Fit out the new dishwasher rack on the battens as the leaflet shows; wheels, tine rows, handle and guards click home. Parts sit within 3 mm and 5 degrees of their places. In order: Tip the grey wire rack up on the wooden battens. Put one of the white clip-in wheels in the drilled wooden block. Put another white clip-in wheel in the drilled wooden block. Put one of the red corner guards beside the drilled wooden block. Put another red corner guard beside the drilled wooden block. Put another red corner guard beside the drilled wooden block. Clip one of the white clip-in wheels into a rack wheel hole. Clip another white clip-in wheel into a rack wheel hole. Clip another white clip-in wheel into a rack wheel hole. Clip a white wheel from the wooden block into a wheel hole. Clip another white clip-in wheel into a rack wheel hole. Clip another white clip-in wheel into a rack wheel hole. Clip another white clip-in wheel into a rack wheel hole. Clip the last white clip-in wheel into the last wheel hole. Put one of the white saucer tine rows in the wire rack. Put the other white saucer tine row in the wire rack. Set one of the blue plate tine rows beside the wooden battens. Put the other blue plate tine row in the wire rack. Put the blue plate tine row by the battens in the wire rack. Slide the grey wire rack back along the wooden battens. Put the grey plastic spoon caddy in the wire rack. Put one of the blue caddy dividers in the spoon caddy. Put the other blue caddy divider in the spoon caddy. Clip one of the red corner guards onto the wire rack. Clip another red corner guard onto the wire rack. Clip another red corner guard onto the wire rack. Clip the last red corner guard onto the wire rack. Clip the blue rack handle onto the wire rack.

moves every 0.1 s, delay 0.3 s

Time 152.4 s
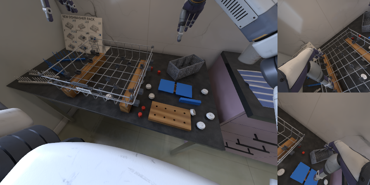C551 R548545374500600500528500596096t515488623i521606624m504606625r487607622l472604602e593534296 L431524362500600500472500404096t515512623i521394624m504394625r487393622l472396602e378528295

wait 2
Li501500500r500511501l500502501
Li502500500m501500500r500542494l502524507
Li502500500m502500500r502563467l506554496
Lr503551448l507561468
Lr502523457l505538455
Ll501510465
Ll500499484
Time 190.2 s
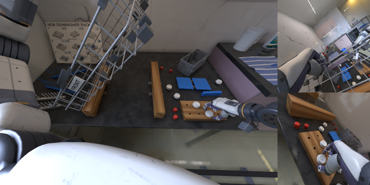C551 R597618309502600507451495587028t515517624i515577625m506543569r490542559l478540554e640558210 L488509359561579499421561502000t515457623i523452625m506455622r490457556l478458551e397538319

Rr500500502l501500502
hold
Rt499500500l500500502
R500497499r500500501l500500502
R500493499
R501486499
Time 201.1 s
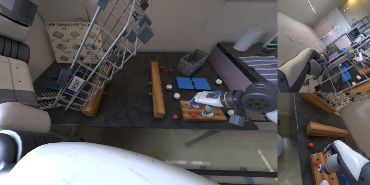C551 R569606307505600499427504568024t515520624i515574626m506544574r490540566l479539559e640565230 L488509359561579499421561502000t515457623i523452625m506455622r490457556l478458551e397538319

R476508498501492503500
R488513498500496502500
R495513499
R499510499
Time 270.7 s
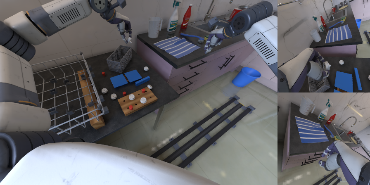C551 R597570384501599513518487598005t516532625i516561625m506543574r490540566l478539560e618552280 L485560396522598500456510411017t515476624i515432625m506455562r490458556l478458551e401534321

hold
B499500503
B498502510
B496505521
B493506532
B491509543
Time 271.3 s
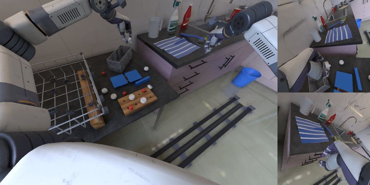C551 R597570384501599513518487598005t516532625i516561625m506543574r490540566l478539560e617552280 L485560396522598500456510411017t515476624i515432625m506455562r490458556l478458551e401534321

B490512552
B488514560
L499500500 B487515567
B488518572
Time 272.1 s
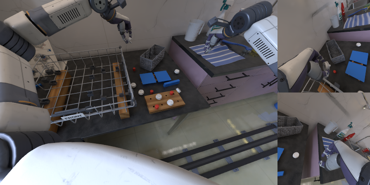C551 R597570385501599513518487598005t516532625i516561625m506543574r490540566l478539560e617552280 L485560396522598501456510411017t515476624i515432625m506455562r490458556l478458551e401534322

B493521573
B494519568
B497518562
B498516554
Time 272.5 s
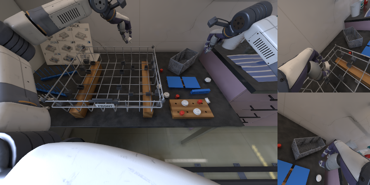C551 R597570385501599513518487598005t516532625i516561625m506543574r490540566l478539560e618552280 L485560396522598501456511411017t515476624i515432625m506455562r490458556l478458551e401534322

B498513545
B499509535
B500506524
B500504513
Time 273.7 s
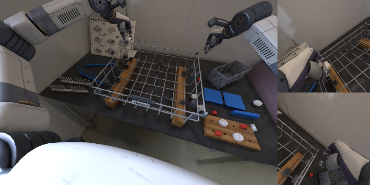C551 R597570384501599513518487598005t516532625i516561625m506543574r490540566l478539560e617552280 L485560396522598500456510411017t515476624i515432625m506455562r490458556l478458551e401534321

R499502493498501500500 L492500504499499498500
R497505485497503501500 L483500509498499496500
R495509474495506501500 L469500515496498493500
R494512467492507501500 L459501519495497491500
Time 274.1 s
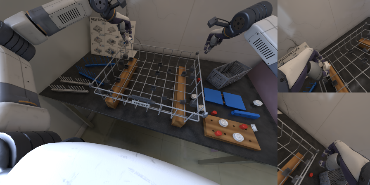C551 R597570384501599512518487598004t516532625i516561625m506543574r490540566l478539560e618552280 L485560396522598500456510411017t515476624i515432625m506455562r490458556l478458551e401534321

R494517469492506501500 L454504522494497490500
R494521477494505501500 L455509522494497489500e490512494
R496524488 L464522518494497489500
R498523497 L473534514493496489500
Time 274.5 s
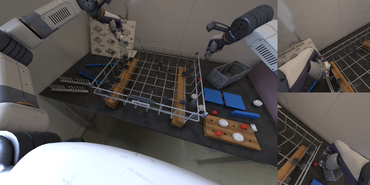C551 R595574372501600504526496596004t516532625i516561625m506543574r490540566l478539560e621553276 L471560403533594495460509409017t515476624i515432625m506455562r490458556l478458551e397538319

R498518500 L481545510493496489500t500486497r500499499
R498512501 L485552507494496489500
R499506500 L488555505494496489500
L489554505494496489500e500524499
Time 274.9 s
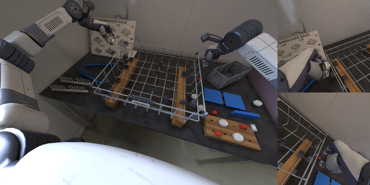C551 R593583368500600500530500595004t516532625i516561625m506543574r490540566l478539560e624557273 L458569409546588489465507406017t515476624i515432625m506455562r490458556l478458551e394545318

R500500500 L491550504494497490500
L494545503495497492500
L501531501497498494500
L506518498498498497500
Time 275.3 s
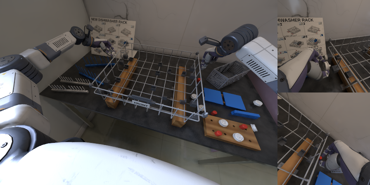C551 R593586368500600500530500596004t516532625i516561625m506543574r490540566l478539560e624559272 L453591411561578484472503404017t514475624i515432625m506455562r490457556l478458551e393556317

L508507498499499499500
L507502498
L505500499
hold
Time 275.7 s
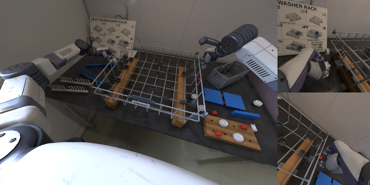C551 R593587368500600500529500596004t516532625i516561625m506543574r490540566l478539560e624559272 L453605411568571483475500403017t514475624i515432625m506455562r490457556l478458551e395563317

hold
hold
R499500501 L500500499500500499500t503486497
R498500501 L502500499500501498500
R496500502 L503501499499501497500
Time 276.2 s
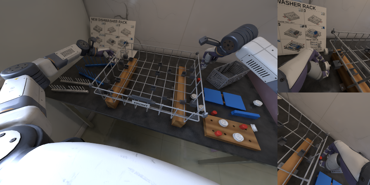C551 R593586368500600500529500596004t516532625i516561625m506543574r490540566l478539560e623559273 L455606411569571482475500403017t514475624i515432625m506455562r490457556l478458551e395564317

R496500502 L504501499499501496500
R497500502 L505500498499501497500
R498500501 L506500498499501498500
L506500498
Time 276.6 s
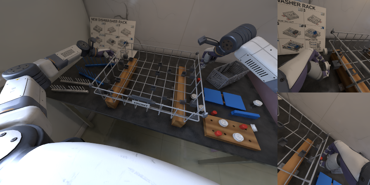C551 R592586368500600500529500596004t516532625i516561625m506543574r490540566l478539560e623559273 L455606411571568481474500403017t515475624i515432625m506455562r490457556l478458551e395565318

R499500500 L506501498
L506500497
L506500498t500491498i501509498l500500499
L505500499t500493498i501507498
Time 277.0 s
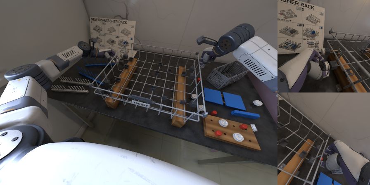C551 R591586369500600500530500596004t516532625i516561625m506543574r490540566l478539560e622559274 L458606410572566480473500404017t515476624i515432625m506455562r490457556l478458551e396566318

L504500498m500500501
L503500498t502492498r500500501l500500501
R501500500 Lt503491498i502510498
Lt503490498i502512498
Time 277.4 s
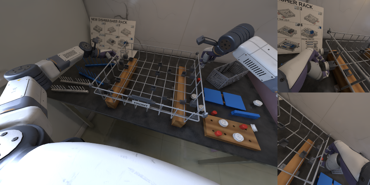C551 R591586369500600500529500596004t516532625i516561625m506543574r490540566l478539560e622559274 L460606409572566480474500404017t514476624i515432625m506455562r490457555l478458551e395566318

Lt503488497i502513497m500500499r500500499l501500500
Lt503487497i502514496
hold
R501500499 Li502514497
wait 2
R501500500
hold
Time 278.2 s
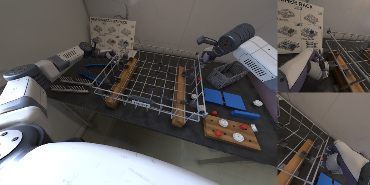C551 R591586369500600500529500596004t516532625i516561625m506543574r490540566l478539560e622559274 L460606409572566480474500404017t514475624i515432625m506455562r490457556l478458551e395566317

hold
L501500499t502493499i501507499
L500500499t500501500i500501500
Lt500502500i500498500
Lt500504500i500496500
Lt500506500i500494500m500501503r500501502l500501501
Li500494499m500501506r500503503l500501504
Lt501503501i500497500r500502506l500501503
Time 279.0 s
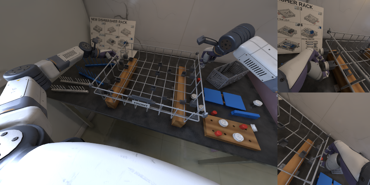C551 R591586369500600500529500596004t516532625i516561625m506543574r490540566l478539560e622559274 L460606409572566480474500404019t514477624i515430626m506455562r490457556l478458551e395566317

Lm500500506r500501504l501501505
Lt501500500m500500506l501501504
L499500501i500501500r500500502l501501504
L497500501m500500503r500500502
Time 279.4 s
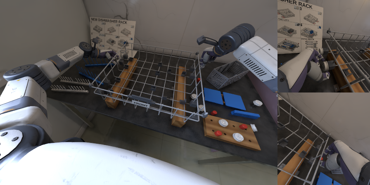C551 R591586369500600500529500596004t516532625i516561625m506543574r490540566l478539560e622559274 L460606409572566480473500404027t514482624i515424625m506456567r490460559l478460554e395566317

L494500502r500500502
L490500501r500500502l500500501
L489500499r500500502
L490500493r500500502e491496494
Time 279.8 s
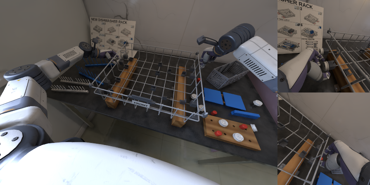C551 R591586369500600500529500596004t516532625i516561625m506543574r490540566l478539560e622559274 L460606409572566480473500404027t515482624i515424626m506456573r490460563l479461559e395566317

Re501496499 L493500488i500501500e488496492
L496500488t501491499i501510498m500500499r499500500l500500499e489496492
L498500490t500498501i500502500m500500501r500500501l501500500
L501500494t501488498i501512497m500500499r500500499l500500499
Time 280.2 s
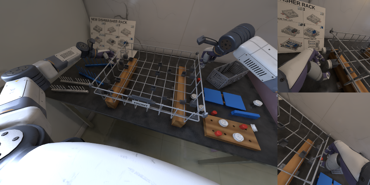C551 R591586369500600500529500596004t516532625i516561625m506543574r490540566l478539560e622559274 L455606408572566480473500404027t515482624i515424626m506456574r490460565l479461559e393565316

L503501497t499502501i499497501m500500501r500500501l500500501
R498500501 L504500498
R495500501 L505500497i499493502
R493500502 L508500495t500503500i500495501
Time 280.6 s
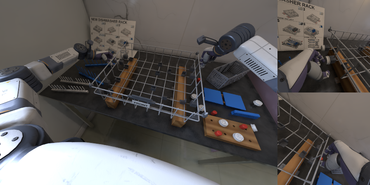C551 R591586369500600500529500596004t516532625i516561625m506543574r490540566l478539560e623558274 L455606404572566480473500404018t515477624i515430625m506456574r490460566l479461559e389564313

R491500503 L511500494i500496500
R489500503 L514501492i501496500
R487501504 L517501492
R486501504i500500501 L518500492i502499501
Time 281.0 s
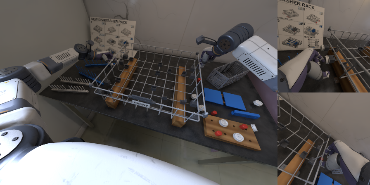C551 R590586369500600500530500595004t515533625i516561625m506543574r490540566l478539560e622558275 L455606403572566481474500403021t515479625i514429625m506456574r490460566l479461560e389564312

R485501504 L519501492i502501501
Rt504499499 L519501493499505498500i503503501
Rt505499499 Li503505501
Rt506499500i501496499 Li504507500
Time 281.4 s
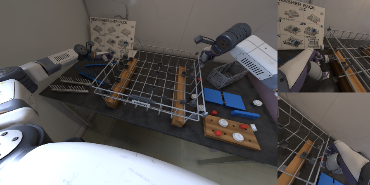C551 R589586370500600500532500595005t512533624i515562625m506543574r490540566l478539560e621558276 L455606402572567483477500403025t515480624i513423625m506456574r490460567l479461560e387563310

R484501503t506498501 Li504508500
Rt507498501i501496498 Li504509500
R486501503t507498501i501496498 L517502495i505510500
R489501501i501496499 L513502497i505511500
R494501500t504502500i501494499 L508502500i505512500
R501501498t503511497i502486496m500500497r500501498l501500498 L501501503i505512499
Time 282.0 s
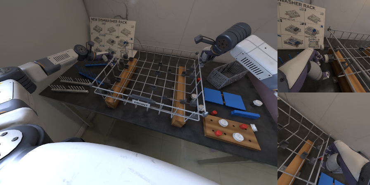C551 R589586370500600500533500594005t513533623i515563626m506543574r490540566l478539560e621558276 L455606402572567484478500402026t515480624i513421625m506456574r490460567l479461560e386563310

R507500496t503520493i504478492r500500497 L496501505i504511499
R509500495t502517494i503483493m500500497r500500497l501501497 L493500505i503508499
R508500497t499492503i498510503m500500502r500500502l500500502 L493500505i499499500
R504500499r500500502l500500502 L496500503i497494501
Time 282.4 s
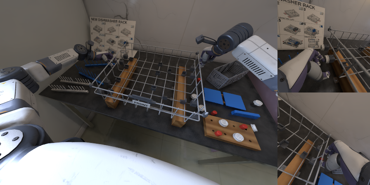C551 R590586369500600500531500595003t514534624i516560625m506543574r490540566l478539559e622558274 L455606402572567482476500403024t515480624i515425626m506456574r490460567l479461560e388564311

Rt500492502 Li497493501
Rr500500501 Li498495500
hold
hold
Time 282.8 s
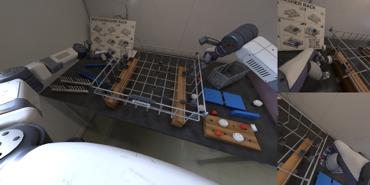C551 R593586368500600500530500596000t515536624i516558625m506544574r490540565l479539559e623559273 L453606404572566480473500404021t515480624i517432625m506456574r490460567l479461560e390565313

hold
hold
hold
R499500501
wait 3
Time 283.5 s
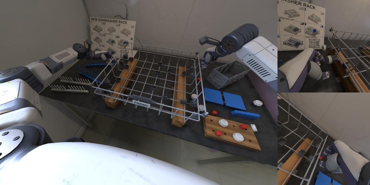C551 R593586368500600500529500596004t515533624i515561625m506544574r490540566l479539559e624558272 L453606404572566480473500404023t515480624i515427625m506456574r490460567l479461560e390565313

L501500502t500502500i500497500
L503500505
L506500508t500502500
L508500511
L509500510
